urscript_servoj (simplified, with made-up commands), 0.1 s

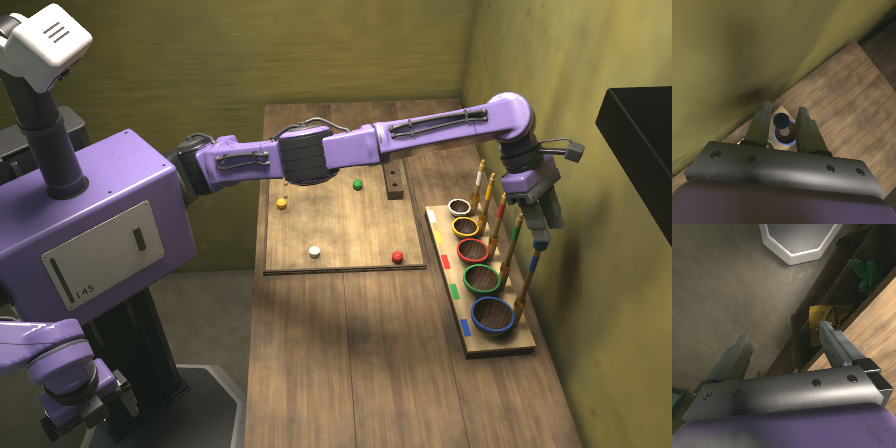R joints 158 40 38 133 -30 -76 81, 355 -161 182, 0 0 -100, 0 100 0, 94. L joints 119 7 -76 52 112 -89 149, 641 583 316, 57 2 -82, 4 -100 0, 36. Torso joints 695. Base. Camera 930 -194 1058, -52 49 -70, 68 73 0
right: servoj([2.7546, 0.6963, 0.6619, 2.3153, -0.5171, -1.3255, 1.4205])
right: rq_move(0)
left: servoj([2.0794, 0.1285, -1.3325, 0.9058, 1.9578, -1.5609, 2.6014])
left: rq_move(159)
set_torso([0.695])
set_base([0.000, 0.000, 0.0000])

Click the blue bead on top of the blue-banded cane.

right: servoj([2.7507, 0.6942, 0.6617, 2.3143, -0.5204, -1.3223, 1.4203])
left: servoj([2.0467, 0.1126, -1.3535, 0.9425, 2.0069, -1.5582, 2.5710])
set_torso([0.696])
set_base([0.000, 0.000, 0.0001])
